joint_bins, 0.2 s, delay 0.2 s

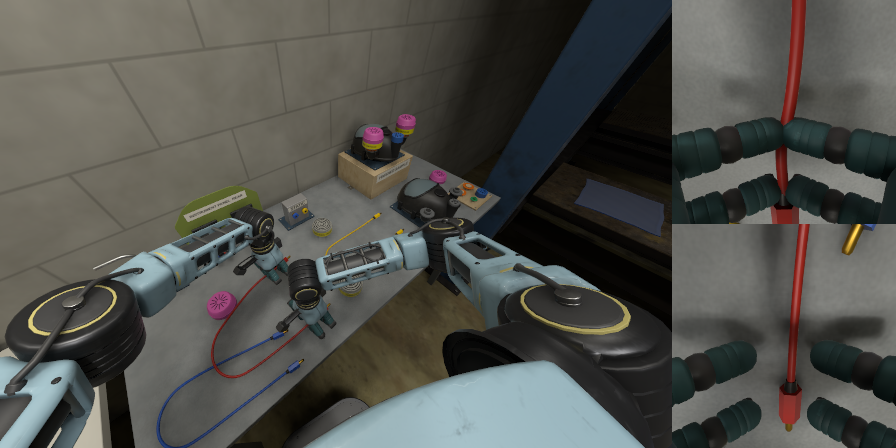R joints 53 36 -88 108 55 -81 57, 364 -93 28, 0 0 -100, 95 31 0, 25, tips 19 -21 109, 19 20 109, -19 20 109, -19 -21 109. L joints 79 -8 -110 44 -84 69 74, 528 -43 74, 0 -1 -100, 93 36 0, 0, tips 19 6 108, 19 -7 108, -19 -9 109, -19 9 109. Torso joints 809. Base. Camera 126 -39 670, 60 -33 -73, -47 -88 0

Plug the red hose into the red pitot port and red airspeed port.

128 128 128 128 128 128 128 58 128 128 128 128 128 128 128 128 128 128 128 128 128 128 128 128 128 128 128 0 128 129 129 128 127 130 128 127 130 128 129 130 128 128 128 128
